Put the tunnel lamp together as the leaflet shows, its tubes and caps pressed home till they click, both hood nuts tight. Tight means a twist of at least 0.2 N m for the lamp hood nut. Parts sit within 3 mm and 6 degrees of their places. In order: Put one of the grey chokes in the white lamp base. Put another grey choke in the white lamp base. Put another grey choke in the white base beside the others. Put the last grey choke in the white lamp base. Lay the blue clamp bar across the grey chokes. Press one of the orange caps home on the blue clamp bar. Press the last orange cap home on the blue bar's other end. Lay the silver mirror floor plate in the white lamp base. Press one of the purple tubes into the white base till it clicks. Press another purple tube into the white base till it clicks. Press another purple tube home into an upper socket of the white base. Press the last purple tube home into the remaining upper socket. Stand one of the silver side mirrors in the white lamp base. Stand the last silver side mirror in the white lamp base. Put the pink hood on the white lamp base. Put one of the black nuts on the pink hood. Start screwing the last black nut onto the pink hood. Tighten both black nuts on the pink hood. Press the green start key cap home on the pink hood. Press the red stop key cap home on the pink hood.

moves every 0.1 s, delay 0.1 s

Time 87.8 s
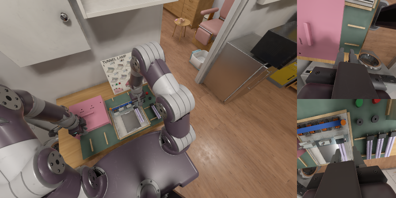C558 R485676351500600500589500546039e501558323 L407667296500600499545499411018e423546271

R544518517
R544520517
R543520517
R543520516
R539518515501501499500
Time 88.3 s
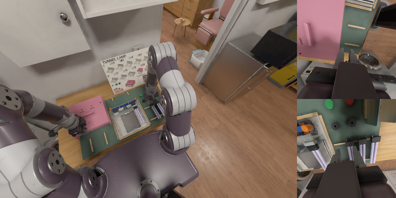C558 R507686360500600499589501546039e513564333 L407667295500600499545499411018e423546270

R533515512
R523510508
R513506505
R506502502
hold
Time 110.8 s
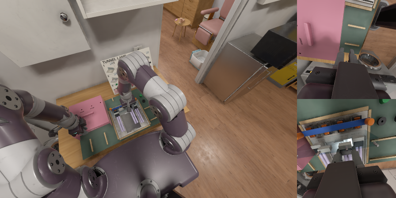C558 R467684345501600499589500546041e489566321 L407667295500600499545499411018e424546270

R501499499
hold
hold
R502490498
R504482496
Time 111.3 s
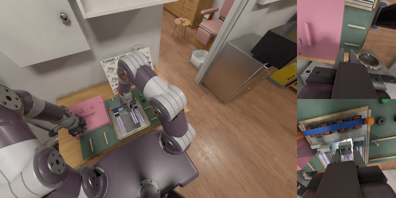C558 R467684345501600499589500546039e489566321 L407667295500600499545499411018e423546271

R513482500
R523488506
R534495513
R542502518500500500500
R546508520
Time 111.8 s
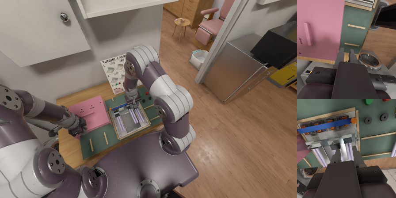C558 R479678348500600499589500546039e496560321 L407667296500600499545499411018e423546271

R547511520
R547512519
R547512519
R546513520
R546514520501501499500
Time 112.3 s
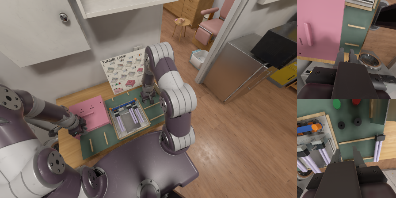C558 R503684359500600499589501546039e510563331 L407667295500600499545499411018e423546271

R546513520
R546513519
R542512517
R535510514
R525506510
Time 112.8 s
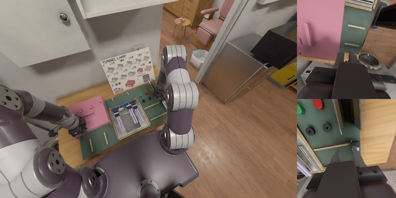C558 R525691369500600499589500545039e525570339 L407667295500600499545499411018e423546270

R514503506
R506501502
hold
hold
hold
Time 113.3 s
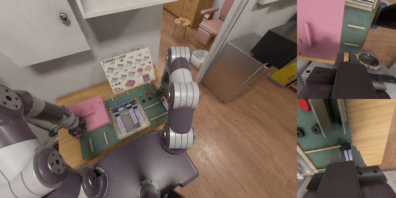C558 R531692371501600500589500545039e530573341 L407667295500600499545499411018e423546270

hold
hold
R500505499
R501510499
R501513499
R500512498
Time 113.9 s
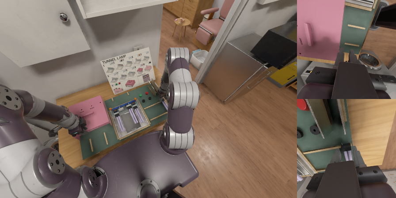C558 R531695371501600500589499545039e530575342 L407667295500600499545499411018e423546271

R500510498
R500506499
R500503499
hold
hold
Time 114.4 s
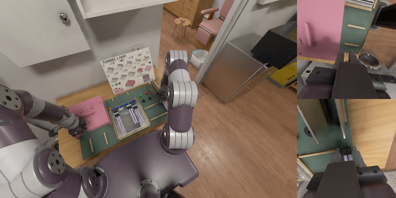C558 R531700371501600500589499545039e530579344 L407667295500600499545499411018e423546270

R500499499500500500461
hold
hold
hold
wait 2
R498489498
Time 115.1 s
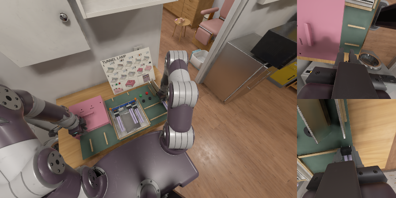C558 R531700371501600500589499545031e530579344 L407667295500600499545499411018e423546270

R494480496
R481477490
R467478482
R457479478
R453480476
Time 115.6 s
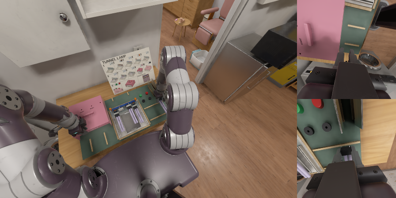C558 R521690366501600500589499545031e524571339 L407667295500600499545499411018e423546270

R453482475
R453482475
R452482475
R452482475
R452482475
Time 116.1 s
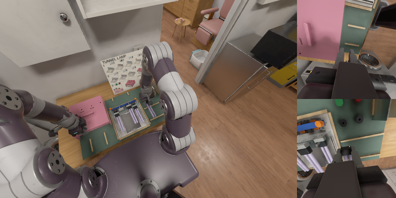C558 R496681354502600500589498545031e508561328 L407667295500600499545499411018e423546271

R452484476499499502500
R451489475
R450494474
R451499474
R454505475
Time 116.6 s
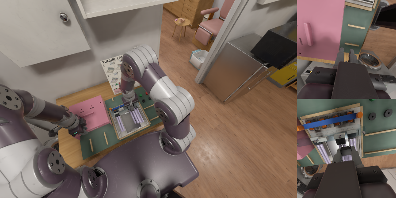C558 R470675341501600500589499546031e495558316 L407667295500600499545499411018e423546271

R463515481500500501500
R475522489
R485519497
R492512503
R498506504
